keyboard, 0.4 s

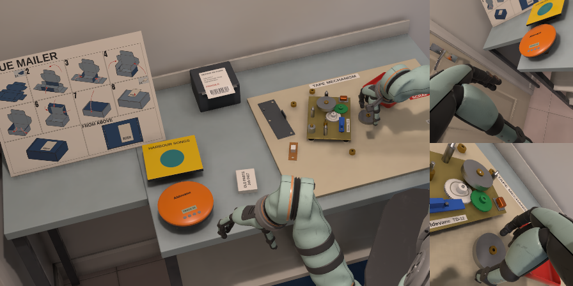R 316 1193 1247, 0 100 0, -33 0 94, 40, tips 13 3 105, 12 75 105, 6 37 62. L -16 1028 740, 0 100 0, 92 0 -40, 81, tips 13 10 103, 18 -89 104, 3 -89 105. Base. Camera 1222, -6 71 70, 100 8 0

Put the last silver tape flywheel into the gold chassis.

R> f7 x5 thumb -1 5 0 index 0 -4 0
